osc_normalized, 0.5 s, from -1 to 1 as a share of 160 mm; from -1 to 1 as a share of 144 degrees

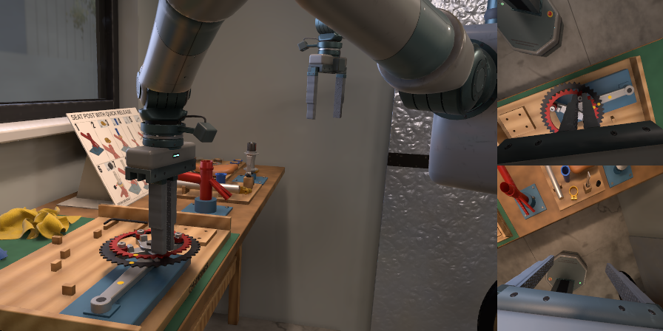R 510 -113 1087, 0 0 -100, 0 -100 0, 128. L 381 552 895, 0 0 -100, -33 95 0, 10. Camera -173 958 1158, 66 -73 -18, -73 -68 4

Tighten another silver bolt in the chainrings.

[0.000, -0.001, 0.000, 0.000, 0.000, 0.000, -1.00, 0.000, -0.001, 0.000, 0.000, 0.001, 0.008, 0.65]
